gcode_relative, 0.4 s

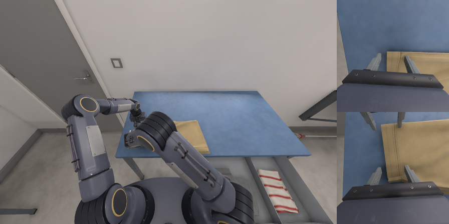R 434 188 236, 47 0 -88, 9 -99 5, 66. L 571 209 232, 4 -5 -100, 9 -99 6, 66. Base. Camera 52 1 960, 66 -1 -75, -1 -100 0

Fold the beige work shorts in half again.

T1 G91 G1 X-4.2 Y-5.4 Z-5.8 A0.4 B-2.2 C0.4 S65.6
T2 G91 G1 X-9.9 Y-8.6 Z-5.0 A-0.1 B2.1 C0.0 S65.9
